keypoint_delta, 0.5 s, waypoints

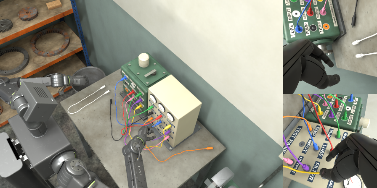R 45 1249 649, 77 58 26, -31 -1 95, 9, tips 13 24 105, 13 54 106, 5 37 62, -8 34 55, -18 33 50. L -365 1318 1054, 14 67 73, -98 0 20, 9, tips 12 -24 104, 13 -55 105, 5 -36 62, -8 -34 56, -18 -33 50. Base. Camera 1464, -1 81 59, 100 1 0

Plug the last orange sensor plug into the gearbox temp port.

R596511413499505472507505474t500500500i499501500m500500499r500500500l500500500 L500500500t500500500i500500500m500500500r500500500l500500500
